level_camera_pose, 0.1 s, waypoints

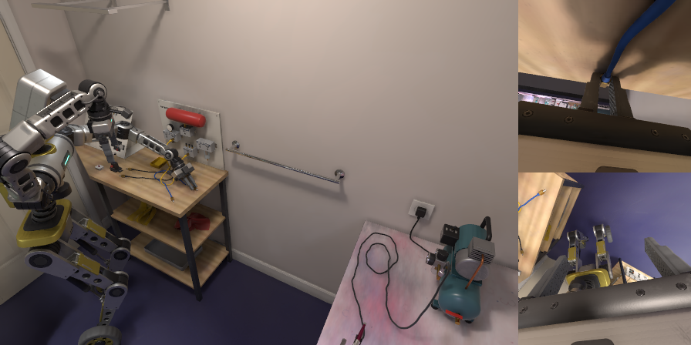R -508 527 897, 0 100 0, 28 0 -96, 110. L -362 989 1288, 55 72 -43, 61 0 79, 16. Base. Camera 1784, -1 57 82, 100 1 0
R373632474500600500528500404110 L410747572555572457561500579016 B500500500

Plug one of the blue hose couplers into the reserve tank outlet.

L408735576560572465550500587000
